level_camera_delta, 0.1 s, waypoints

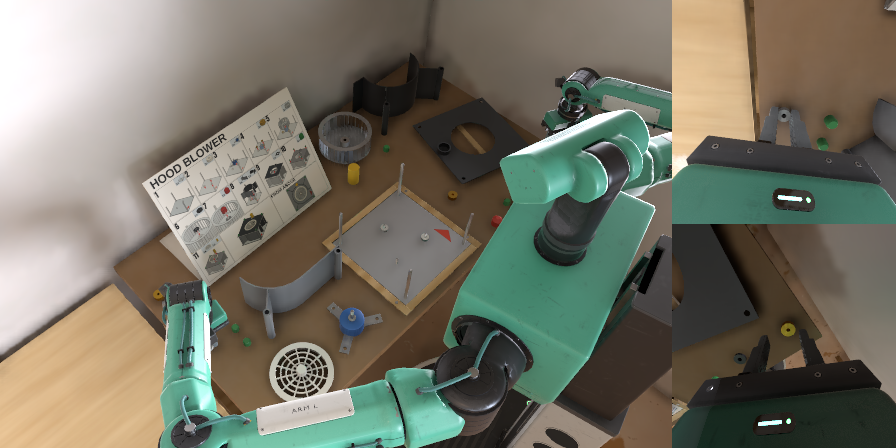R 591 1222 1129, 0 100 0, 96 1 29, 44. L -285 1262 570, 0 100 1, 79 -1 61, 18. Base. Camera 1277, 0 81 58, 100 0 0

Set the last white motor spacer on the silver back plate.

R503504502500500499500 L500500500499501500483 B500500500
